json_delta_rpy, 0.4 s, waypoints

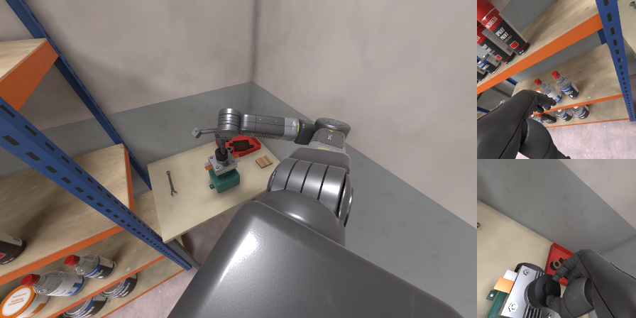R 352 -451 244, -1 0 -100, 76 -65 -1, 10, tips 13 30 124, 18 64 125, 7 45 63, -10 43 56, -22 42 51. L 328 198 143, 0 0 -100, -100 8 0, 96, tips 15 12 123, 21 -106 124, 4 -106 125, -13 -107 122, -28 -104 102. Base. Head -58 47. Camera 28 -70 716, 36 -57 -74, -85 -53 0

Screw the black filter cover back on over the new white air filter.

{"right": {"position": {"x": 2.7, "y": 1.2, "z": 0.3}, "rotation": {"roll": 0.0, "pitch": -0.3, "yaw": -9.7}, "grip": 0.00, "thumb": {"thumb_x": 10.8, "thumb_y": 37.2, "thumb_z": -17.0}, "index": {"index_x": 2.9, "index_y": -29.5, "index_z": -13.6}, "middle": {"middle_x": 0.0, "middle_y": 0.0, "middle_z": -0.1}, "ring": {"ring_x": -0.1, "ring_y": 0.3, "ring_z": -0.1}, "little": {"little_x": 0.7, "little_y": -0.8, "little_z": 0.7}}, "left": {"position": {"x": 0.5, "y": 0.3, "z": -0.3}, "rotation": {"roll": 0.0, "pitch": 0.1, "yaw": 0.0}}, "base": {"forward": 0.0, "left": -0.1, "turn_left": 0.0}, "head": {"pan": 0.1, "tilt": 0.0}}
